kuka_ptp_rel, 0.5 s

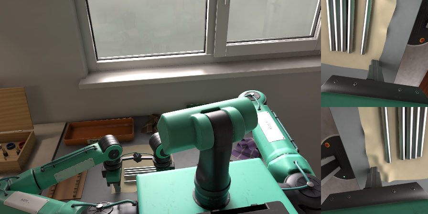R joints 96 9 -100 114 92 -79 19, 399 66 13, 0 0 -100, 100 -8 0, 0. L joints 71 60 -74 132 82 -96 -24, 422 246 13, 0 0 -100, -100 9 0, 0. Torso joints 474. Base. Camera -327 147 829, 85 -10 -52, -14 -99 -4

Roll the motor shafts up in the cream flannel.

R: PTP_REL {A1 0.67, A2 0.31, A3 0.84, A4 0.14, A5 0.94, A6 -0.63, A7 -0.26}
R: GRIP(0.6)
L: PTP_REL {A1 0.84, A2 -0.33, A3 0.68, A4 0.05, A5 1.18, A6 -0.89, A7 0.37}
L: GRIP(2.1)
